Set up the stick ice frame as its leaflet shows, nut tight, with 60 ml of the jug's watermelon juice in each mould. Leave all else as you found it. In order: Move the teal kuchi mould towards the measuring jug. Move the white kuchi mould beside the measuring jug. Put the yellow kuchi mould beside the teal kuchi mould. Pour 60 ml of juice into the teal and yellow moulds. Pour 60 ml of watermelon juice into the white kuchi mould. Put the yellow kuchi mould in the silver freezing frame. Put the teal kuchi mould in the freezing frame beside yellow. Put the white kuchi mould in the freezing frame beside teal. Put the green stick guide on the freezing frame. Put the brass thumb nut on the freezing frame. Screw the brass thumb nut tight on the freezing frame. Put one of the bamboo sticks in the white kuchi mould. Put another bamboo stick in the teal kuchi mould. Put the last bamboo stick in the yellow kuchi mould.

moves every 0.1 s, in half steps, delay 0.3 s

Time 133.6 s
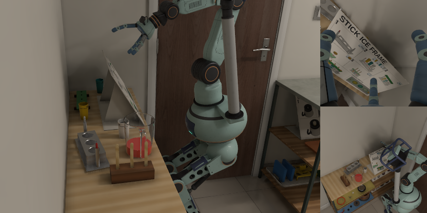C524 R465588614425560471451480585142t500418647i571541647m429541647e590539669

hold
B500502500
B500508500
B500516500
B500523500
B500528500
B500531500
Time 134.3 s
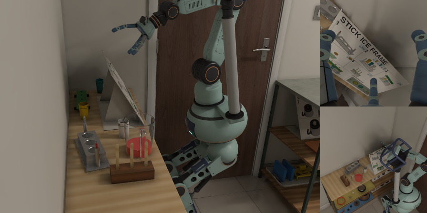C524 R465588611425560471451480585142t500418647i571541647m429541647e591539665

B500532500
B500530500
B501527500
B501521500
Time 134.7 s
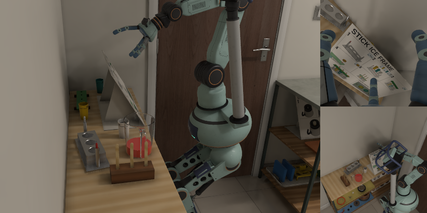C524 R468588598425560471451480585142t500418647i571541647m429541647e594539653

B500514500
hold
hold
hold
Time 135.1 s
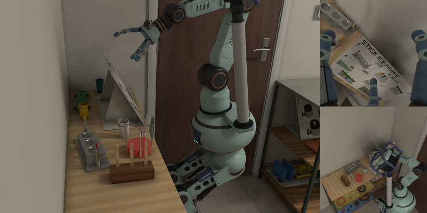C524 R470588588425560471451480585142t500418647i571541647m429541647e596539643

hold
hold
hold
hold
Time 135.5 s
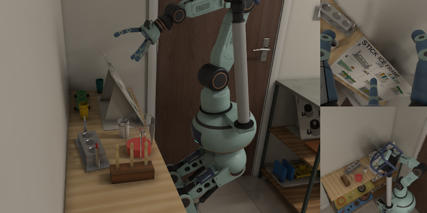C524 R470588589425560471451480585142t500418647i571541647m429541647e596539644

R500496500
R500486500e501488499
R500474500e501472499
R500460500e501462499
R500450500e503460500
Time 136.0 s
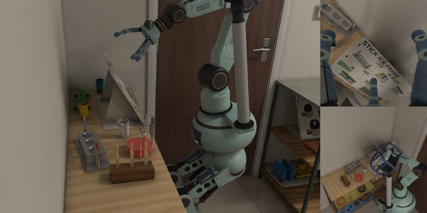C524 R470587589425560471451480585142t500418647i571541647m429541647e596538643

R500450500e501460499
R500458500e501460499
R499458499e501460499
R499458499e500460500
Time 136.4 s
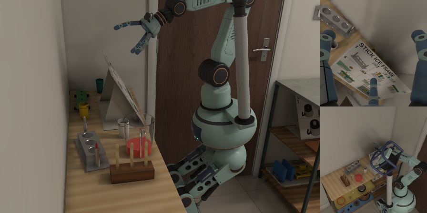C524 R471577589425560471451480585142t500418647i571541647m429541647e596530643

R497458500e501460499
R499458501e501462499
R500460500e501462499
R500460500e501460501
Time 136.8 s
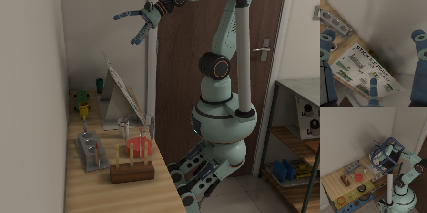C524 R470569588425560471451480585142t500418647i571541647m429541647e596521643

R500466500e500458500
R500478500e499462499
R500494500
hold
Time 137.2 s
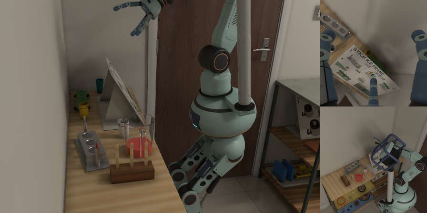C524 R470559589425560471451480585142t500418647i571541647m429541647e596513643

hold
hold
hold
R490506512502502496500t500507500i494497500m506497500
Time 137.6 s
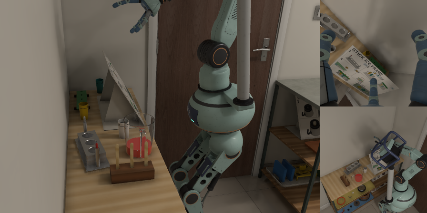C524 R470559589425560471451480585142t500418647i571541647m429541647e596510642

R479514531506506492500t500512500i490494500m510494500
R468522550509508486500t500511500i490494500m510494500
R457530565512510480500t500509499i491495499m509495499
R450536575515512478500t500506500i491495500m509495500
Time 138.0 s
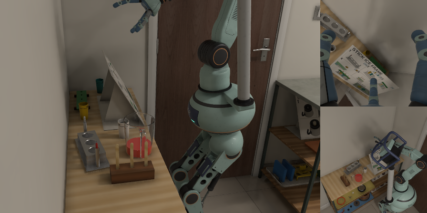C524 R469559591426562472452481585139t500422647i567539647m433539647e595510639

R447540581516514476500t500505500i490495500m510495500
R447540584515516475500t500505500i490494500m510494500
R447540584516516476500t500507500i490494500m510494500
R445540585518514475500t500508500i490494500m510494500
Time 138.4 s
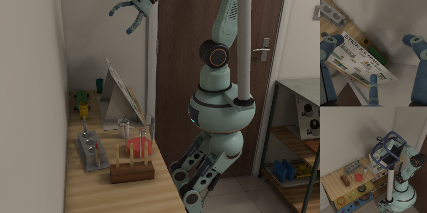C524 R459568608436576485456480587109t500435647i553531647m447531647e584506628

R445540585515514475500t500508500i490494500m510494500
R445540585515514475500t500508500i491495500m508495500
R444542583512514475500t500509500i496497500m504497500
R446542582509512475500t500509500i497498500m503498500
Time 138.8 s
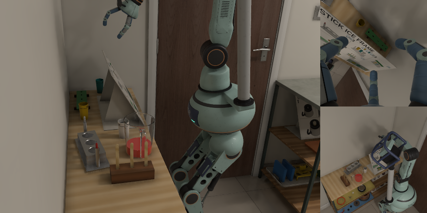C524 R448577626451587499461479589085t500444647i541524647m459524647e565504623

R445542585506512475500t500500499
R445540585503512475500t500506499i489494497m512494497
R445542585501512475500t500505500i499500500m501500500
R445542585501510475500t500505500i502501500
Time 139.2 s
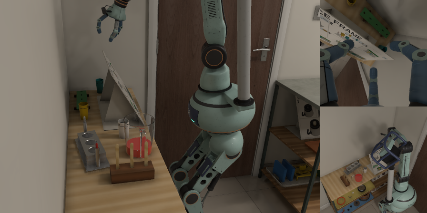C524 R439585642467594507464480591071t500454647i536521647m463521647e541508626

R446542582501510475500t500503500
R447542584499512473500t500501500
R447542584499512473500
R450538578499510476500
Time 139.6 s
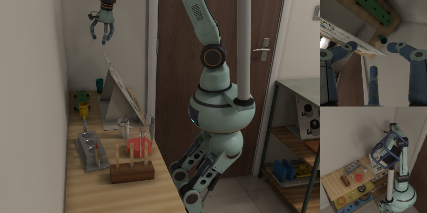C524 R427595663490599509469488594065t500458646i535520646m466520647e516519635

R453536570499508479500
R465528553500506486500
R478518535502504490500
R490506515
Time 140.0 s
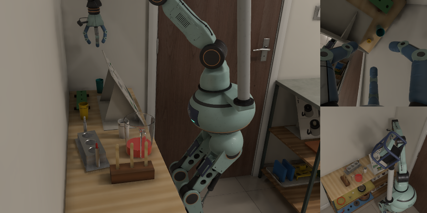C524 R418602678507599508474495597066t500459646i535520646m465520647e493543647

hold
hold
hold
R500500500
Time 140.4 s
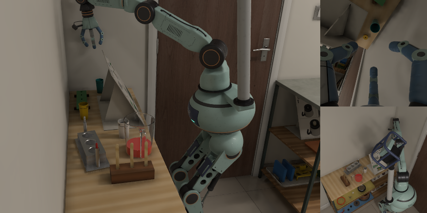C524 R414606685514599507477496597066t500459646i535520646m465520647e487556652

hold
R500508500
R501522501
R501540504499500499500
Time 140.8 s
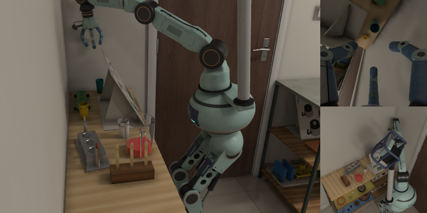C524 R414605685514599508477496597066t500459646i535520646m465520647e487556652

R501560507
R503576509
R505584509
R510592510
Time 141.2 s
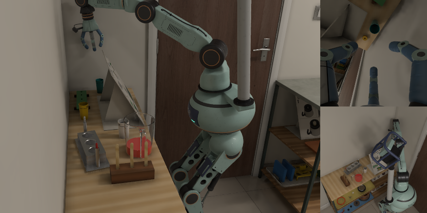C524 R414612685514599507476496597066t500459646i535520646m465520647e487555652

R512592510
R513586507
R513576507
R511558506
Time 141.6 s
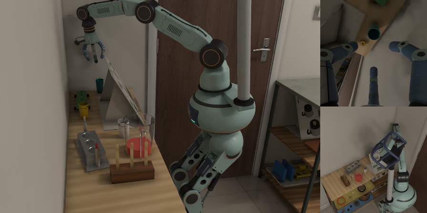C524 R416633688515599507476497597066t500459646i535520646m465520647e487556652

R507542504
R504526502
hold
hold
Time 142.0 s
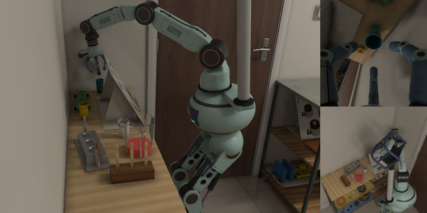C524 R419646689515599507476497597066t500459646i535520646m465520647e486558653

hold
R500500500
R500508500
R500520500
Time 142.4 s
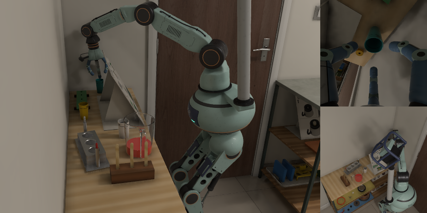C524 R419648689514599507476496597066t500459646i535520646m465520647e486558653

R500532500500502500500
R500538500
R500538500
R500532500
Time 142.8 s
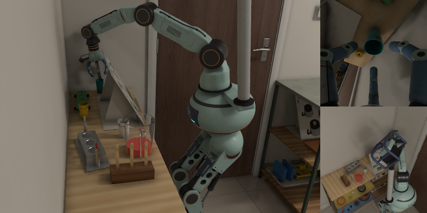C524 R419653689515599507477496597066t500459646i535520646m465520647e485559654

R500522500
hold
hold
hold
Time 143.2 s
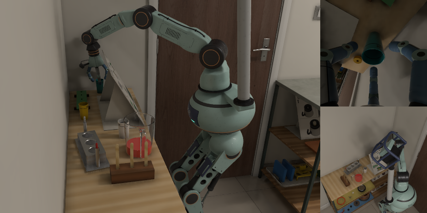C524 R419659689515599507477496597066t500459646i535520646m465520647e484563654

Rt500504500i496498500m505497499
Rm505497499
Rt500504500i496498500m504497500
Rt500504500i496498500m504498500
Rt500504500i496498500m504498500
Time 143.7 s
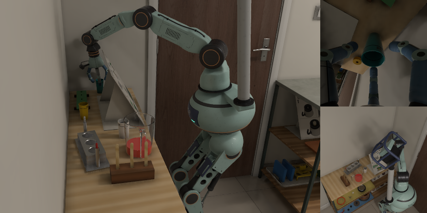C524 R419659689514599507477496597060t500462646i533519646m468519646e484563654

Rt500504500i496498500m504498500
Rt500504500i496498500m504498500
Rt500504500i496498500m504498500
Rt500504500i496498500m504498500
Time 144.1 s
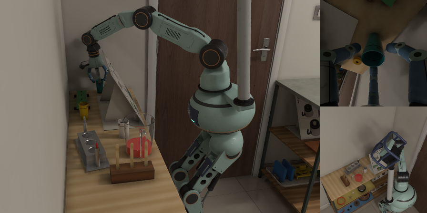C524 R419659689514599507477496597050t500466646i529517646m473516646e484563654

Rt500504500i496498500m504498500
Rt500504500i496498500m501499500
Rt500501500i499499500m502498500
Rt500504499i495496498m506496498
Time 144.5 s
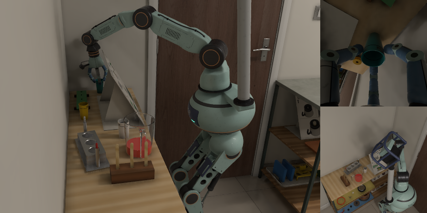C524 R419659689514599507477496597042t500470646i525515646m476514646e484563654

Rt500507497i491494496m511493495
R500490500t500509497i489494496m511493495
R499472499m510494496
R496448498
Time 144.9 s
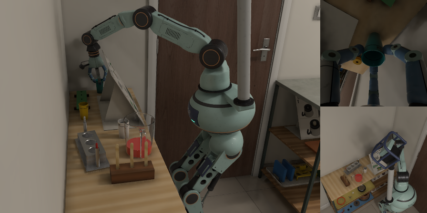C524 R419659689514599507477496597039t500471646i524514646m477513646e484563654

R494424497
R492406494
R490396490
R489392488
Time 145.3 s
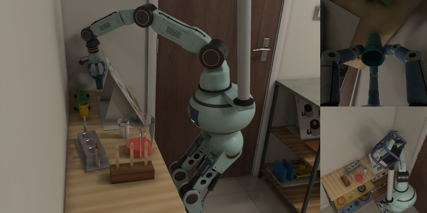C524 R418648688514599507477496597039t500471646i523514646m477513646e486558653

R488392487
R489396483500498497500
R492396474500496497500
R498400460500492500500
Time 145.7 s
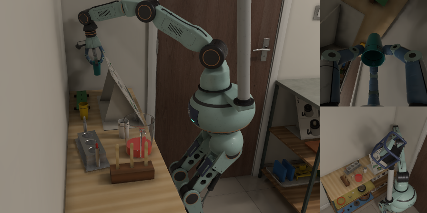C524 R415623686514599507477496597039t500471646i523514646m477513646e488553651

R506410445500486500500
R512422431499478499500
R518434417499474499500
R523444411501472499500
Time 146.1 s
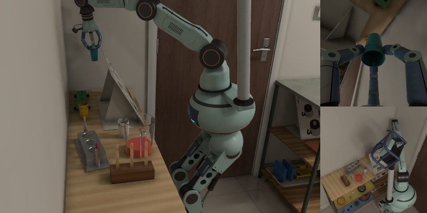C524 R415604678514599508471496596039t500471646i523514646m477513646e489549647

R528450407501470499500
R529456403500468500500
R531462402499466499500
R534470402499466499500
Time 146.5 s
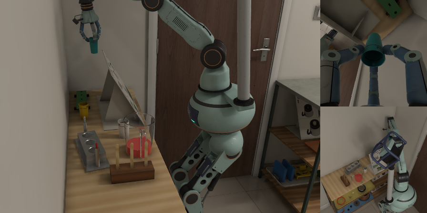C524 R420590657512599512449496586039t500471646i523514646m477513646e497536636

R536478402499466499500
R541484401499464499500
R544490401499464501500
R545496402499464501500
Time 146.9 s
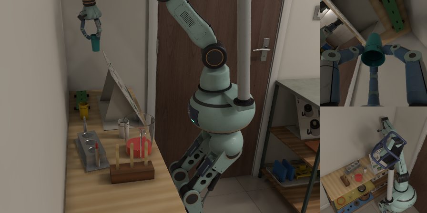C524 R426585638509599514431496572039t500471646i523514646m477513646e508525626

R546500401499464499500
R548504402499464499500
R548506402499464499500
R548504402499464499500
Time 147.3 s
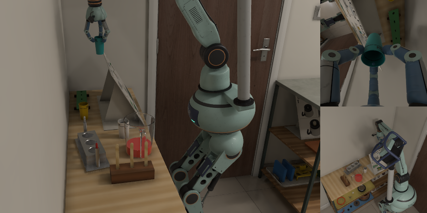C524 R436583616505599516414496550039t500471646i523514646m477513646e519518619

R548504402499464499500i491494496m509494497
R548506402499464499500
R548508402497462500500
R549510404497464500500
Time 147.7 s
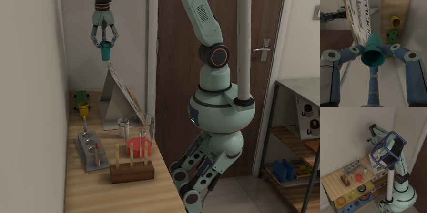C524 R447585592500599517402496522039t500471646i523514646m477513646e527514614

R549512404499464499500
R548514405500464500500
R548518405500466500500
R548520405499466499500
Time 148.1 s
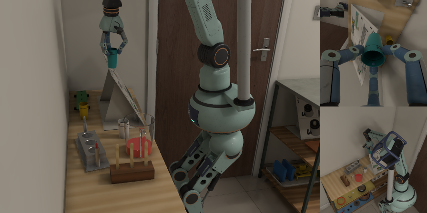C524 R457587571495599516400496494039t500471646i523513646m477513646e531513609

R549522406499466499500
R549524406497466500500
R550526408497466500500
R550528408499468499500
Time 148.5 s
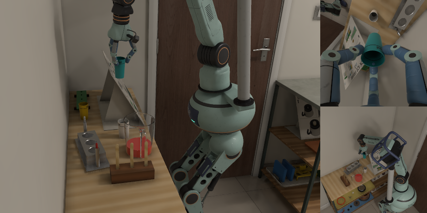C524 R467592551491599515405496468039t500471646i523513646m477513646e533514603

R550528408499468499500
R550528408499468499500
R549528409499466499500
R549528409497466500500
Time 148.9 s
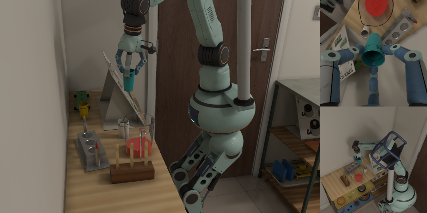C524 R478598530488599512416497446039t500471646i523513646m477513646e533517594

R549528409499468501500
R550528408500468500500
R549530406499466499500
R549532409497468500500
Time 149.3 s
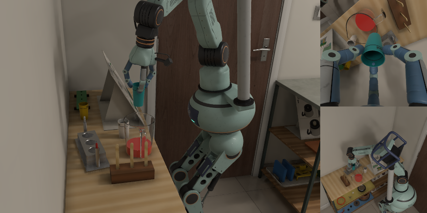C524 R487603513486599509429496429039t500471646i523513646m477513646e534522583

R548534411497468500500
R547544414499470499500
R543558420500474500500
R536572430499478501500
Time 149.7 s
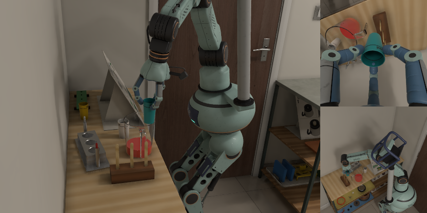C524 R499611490485599505451497413039t500471646i523513646m477513646e536530569

R530584444497482500500
R524592455499486499500
R518600464499490499500
R513600471497494500500
